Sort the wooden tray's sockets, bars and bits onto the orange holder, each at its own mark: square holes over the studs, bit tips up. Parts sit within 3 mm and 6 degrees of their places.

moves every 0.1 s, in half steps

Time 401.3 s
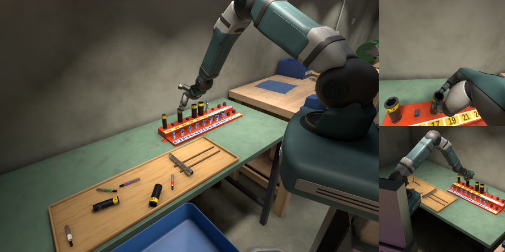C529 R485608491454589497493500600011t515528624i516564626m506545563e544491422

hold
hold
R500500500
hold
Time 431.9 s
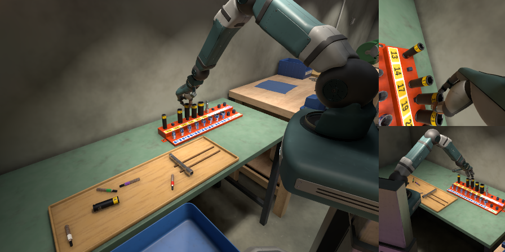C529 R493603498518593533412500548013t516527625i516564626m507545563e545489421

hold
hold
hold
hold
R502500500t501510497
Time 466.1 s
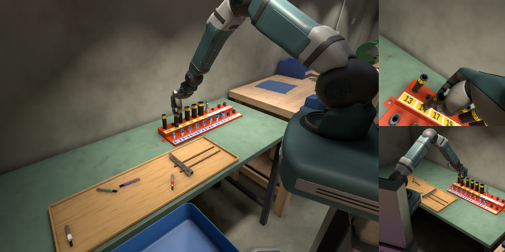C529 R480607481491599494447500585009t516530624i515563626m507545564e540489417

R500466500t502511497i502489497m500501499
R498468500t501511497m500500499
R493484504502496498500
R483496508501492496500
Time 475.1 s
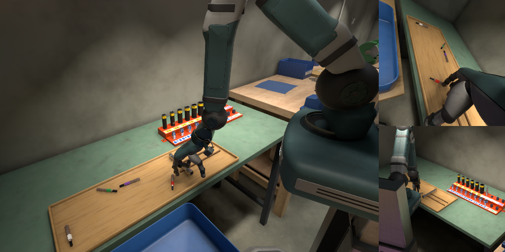C529 R497620385516599495405517528055t515499624i515594625m506544575e528476380

R499514496
R500506498
hold
hold
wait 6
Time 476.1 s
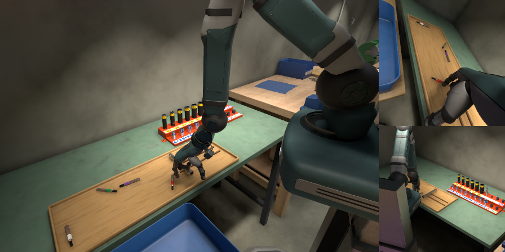C529 R497622385516599495405517528055t515499624i515594625m506544575e526478380

R496510493500498500500
R495522485500496500500
R495526487
R498524492500498500500
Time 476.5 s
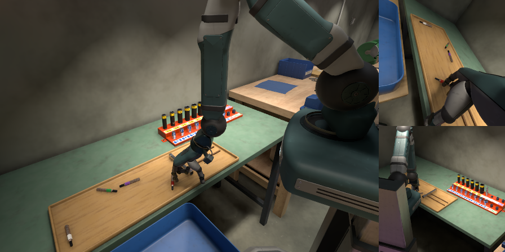C529 R496626383516599495405517526055t515499624i515594625m506544575e523481380

R495516497500498500500
R487508499
R481504498500498500500
R481500496
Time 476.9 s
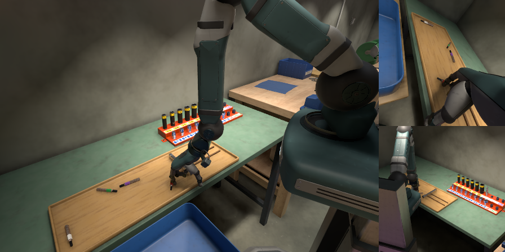C529 R494628382516599496405517525055t515499624i515594625m506544575e521484379

R487492499500498500500
R498486500
R504484499
R504484499
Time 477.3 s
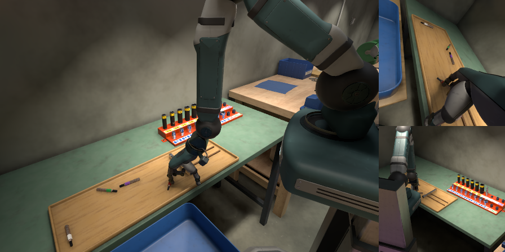C529 R492626382517599496404517524055t515499624i515594625m506544575e522482378

hold
hold
hold
R493486508500502502500t501506498i500491493
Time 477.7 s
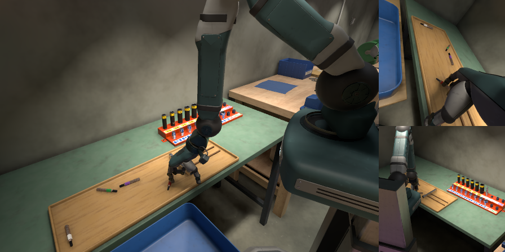C529 R492625382516599496404517524055t515499624i515594625m506544575e523481378

R489474513501504506500t501511491i500487486
R480480523503506512500t500513484i501487483
R472496533503506516500t500510485i501490489
R466508538506506517500t500511491i501490496
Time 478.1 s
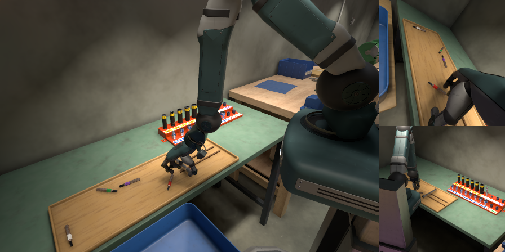C529 R488621386509600497404509528032t516514610i516577608m506544575e525479380

R466516538506506517500t501511496i501490499
R467522538506506517500t502510499i501495500
R471526533505506515500t502509499i501495500
R482526522502504510500t500499500i500499500
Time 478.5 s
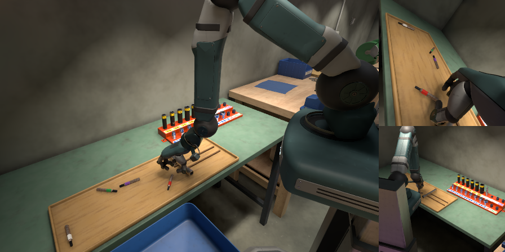C529 R481626394497600501405497532015t517526607i517568608m506544575e520486385

R492522510t499496499i500497499m500500498
R499512504500500502500t499500500i500497500m500500499
Rt500503500m500500501
Rt501504500m500500501
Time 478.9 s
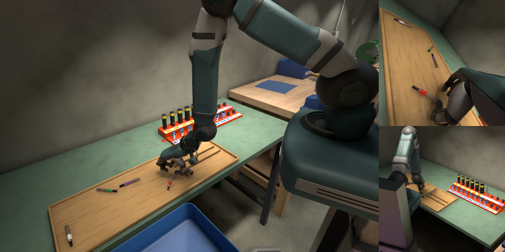C529 R479629396495600501406495533013t517526607i517565608m506544574e519490386

Rt501500500
Rt500502499i500497499m500500499
Rt500500499i500499500m499500500
Rt500503499i500497499m500500499
Rt500501500i500501500m500500501
Rt500501501
Rm500500501
R500502498i500501500
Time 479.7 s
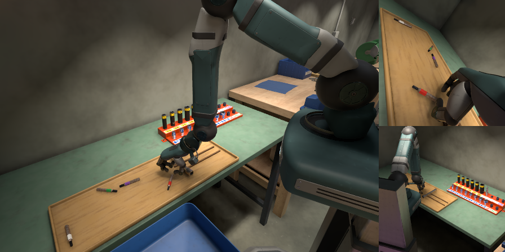C529 R479629396495600501406495533009t517529606i518564608m506543574e519490386

R498504490502494500500
R498508480504488499500
R496510472506486499500
R495510468506484499500
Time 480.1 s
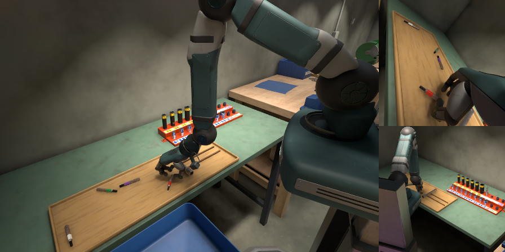C529 R479630391496600504403495525010t517529607i518565608m506543574e517491384

R495510468506484499500
R496510472506486499500
R497514478504490499500
R498518484502492500500
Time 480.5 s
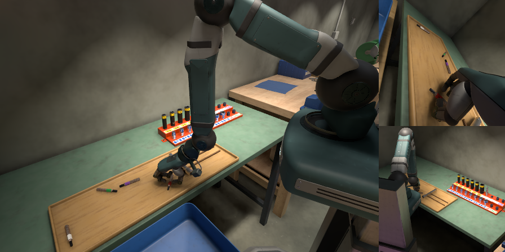C529 R478633386496600508401495515010t517529607i518565608m506543574e515493381

R498518490502496500500
R499514496
hold
R500504500
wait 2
Rt500504501i500495501
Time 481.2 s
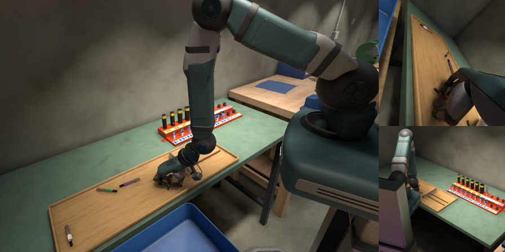C529 R478635386496600508401495514009t517530606i518564607m506543574e513496380

hold
hold
Rt501502500i501495500
Rt501502500i501495500
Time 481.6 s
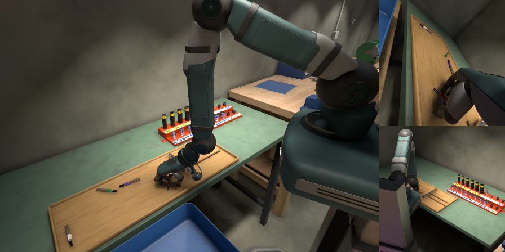C529 R478635386496600508401495514002t517534606i519558608m506543574e513496380

Rt501498500i501495500
Rt501498500i500499500
Rt501501499i500499499m500500498
Rt500503499i500499499m500500497
Rt500503499i500498499m500500497
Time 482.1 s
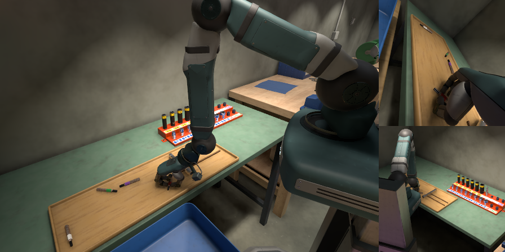C529 R478635386496600508401495514001t518534605i519557607m506543572e513496380

Ri500497499m500500497
Rt500502500m500500497
Rm500500497
R500492500
R500474500500500500500m500500497
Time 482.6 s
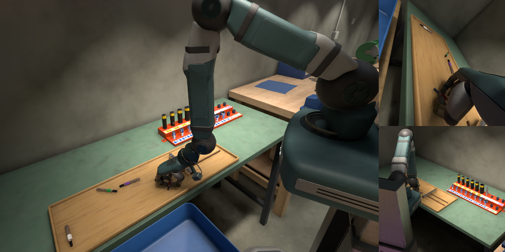C529 R478635385496600508401495514000t518535606i519556607m506543568e513495380

R498454500497504503500
R498442500492512508500t500503499i500497499m500500497
R498444500489518513500m500501498
R496460501485520516500
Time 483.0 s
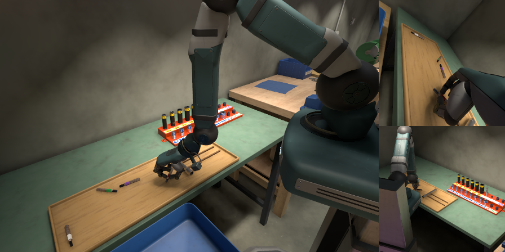C529 R477624385491600503403491522000t517535606i519556608m506544565e519486379

R494476501485522518500t500504499
R494484501484522518500
R496490501484520518500
R496494499482520518500
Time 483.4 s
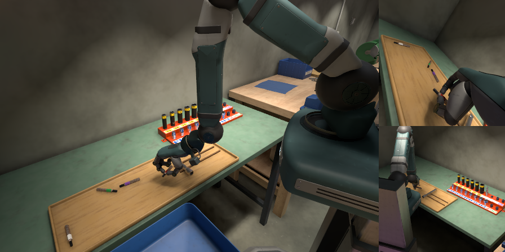C529 R476620385478597494409482538000t517535606i519556608m506544564e519486379

R494496499480520521500
R494496501480520521500
R496496501478520521500
R496496499478520521500
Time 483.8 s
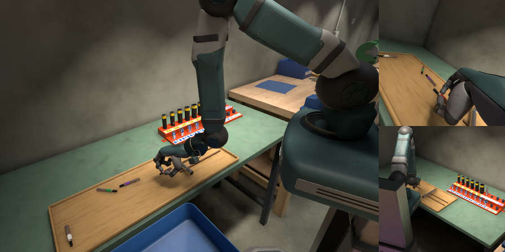C529 R474619384463591484419476554000t517535607i519556608m506544564e517490381

R496498499478518521500
R494498499477518524500
R494496499477518524500
R496496499476516522500
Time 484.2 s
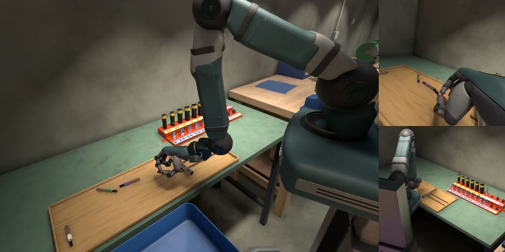C529 R472617384446580476432475569000t517535606i519556608m506544564e513496382

R494498499476516522500
R494498499474514522500
R494498499475514524500
R494498499475512524500
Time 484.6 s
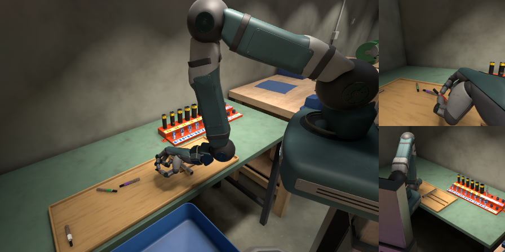C529 R470616383431565469444478580000t517535606i519556608m506544564e510503382

R496500499476510522500
R496498499478508519500
R496500499481506517500
R496500501485506514500
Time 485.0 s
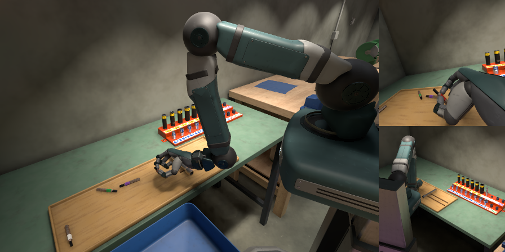C529 R469615383421549464452484586000t517535606i519556608m506544564e508510382

R496500501486504511500
R498500500488504511500
R498500498488504511500
R496500499488504511500
